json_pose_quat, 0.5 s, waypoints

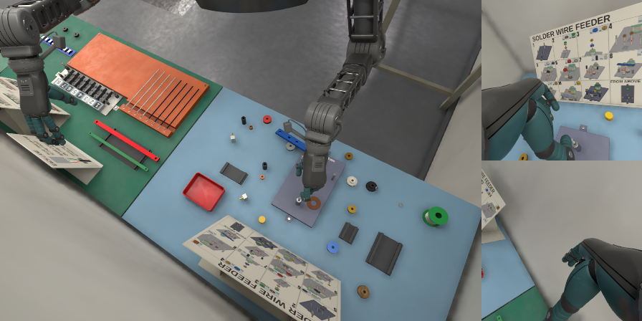R 405 -467 411, 0 0 -100, 100 0 0, 96, tips 15 -12 123, 21 106 124, 4 106 125, -13 107 122. L 484 144 186, 3 -21 -98, -99 -15 0, 30, tips 15 -16 110, 16 -78 111, 6 -44 73, -10 -40 65. Base. Camera 751 64 974, -40 -12 -91, -6 99 -10
{"right": {"position": [0.405, -0.467, 0.411], "rotation": [0.000, -0.707, -0.707, -0.001], "gripper": 0.096, "thumb": [0.015, -0.012, 0.123], "index": [0.021, 0.106, 0.124], "middle": [0.004, 0.106, 0.125], "ring": [-0.013, 0.107, 0.122]}, "left": {"position": [0.484, 0.144, 0.186], "rotation": [0.071, 0.754, -0.648, 0.084], "gripper": 0.030, "thumb": [0.015, -0.016, 0.110], "index": [0.016, -0.078, 0.111], "middle": [0.006, -0.044, 0.073], "ring": [-0.010, -0.040, 0.065]}, "base": [0.000, 0.000, 0.000]}

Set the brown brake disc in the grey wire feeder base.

{"right": {"rotation": [0.000, -0.707, -0.707, 0.000]}, "left": {"position": [0.500, 0.204, 0.028], "rotation": [0.111, 0.781, -0.596, 0.151], "gripper": 0.033, "thumb": [0.016, -0.014, 0.109], "index": [0.016, -0.080, 0.110], "middle": [0.006, -0.044, 0.075], "ring": [-0.010, -0.040, 0.067]}}
